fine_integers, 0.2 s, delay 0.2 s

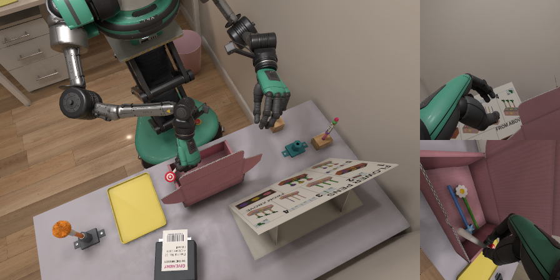R 555 -141 113, -17 -54 -83, 95 13 -28, 0, tips 13 35 125, 19 52 126, 6 45 63, -10 43 56, -22 42 51. L 650 86 327, 48 -48 -73, -81 9 -58, 26, tips 15 -26 125, 24 -68 125, 6 -67 125, -10 -40 66, -21 -39 60. Camera 924 -205 950, -42 21 -88, 51 86 -4
55488,-14119,11305,17609,21982,-8111,0,1314,3527,12495,1907,5185,12595,617,4531,6300,-1031,4300,5604,-2197,4181,5122,64996,8633,32728,-17397,22513,-11053,2616,1511,-2623,12460,2384,-6781,12542,626,-6696,12537,-990,-4011,6587,-2107,-3868,5996

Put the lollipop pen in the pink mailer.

55401,-7165,8085,20136,20239,-9499,0,1768,5177,11895,1903,3937,12095,619,4540,6287,-1042,4309,5615,-2160,4180,5134,64968,8659,32724,-17390,22519,-11069,2567,1517,-2717,12411,2380,-6758,12505,633,-6637,12494,-1075,-4023,6610,-2115,-3872,5948
